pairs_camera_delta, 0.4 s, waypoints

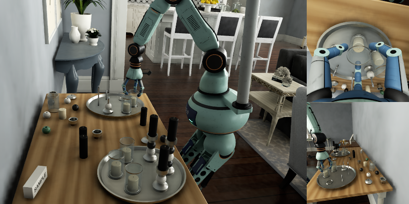R -114 -54 1547, -9 92 39, -15 38 -92, 59, tips 0 -35 146, 34 20 146, -33 20 146. Base. Camera 650, 9 -92 -39

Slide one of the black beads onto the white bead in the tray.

position x=+0 y=-4 z=-2 rotation rx=+0.2 ry=+0.1 rz=-0.3 grip=+10 thumb thumb_x=+0 thumb_y=-7 thumb_z=+1 index index_x=+3 index_y=+2 index_z=+0 middle middle_x=-3 middle_y=+2 middle_z=+0 | base forward=+0 left=+0 turn_left=+0.0
